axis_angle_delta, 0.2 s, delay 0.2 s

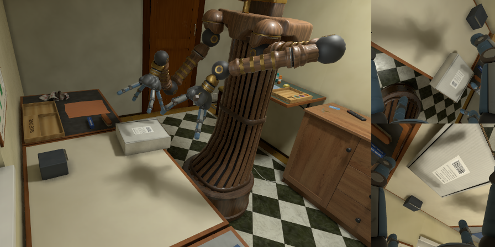R 684 -8 984, 44 8 -89, -1 100 9, 195, tips 0 -110 179, 146 0 157, 0 110 179, -146 0 158. L 626 347 1049, 48 -20 -85, 87 -4 50, 195, tips 0 110 179, 146 0 158, 0 -110 179, -146 0 158. Base. Camera 1173 1208 1568, -49 -74 -47, -86 51 9

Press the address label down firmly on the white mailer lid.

right position: -1.5 -1.7 2.5; rotation: 0.41 -0.88 0.25 3.7; thumb: 0.0 0.0 0.0; index: 0.0 0.0 -0.1; middle: 0.0 0.0 0.0; ring: 0.0 0.0 0.0
left position: -0.1 0.6 0.7; thumb: 0.0 0.1 0.0; index: 0.0 0.0 0.0; middle: 0.0 0.0 0.0; ring: 0.0 0.0 0.0
base: 0.0 0.0 0.0
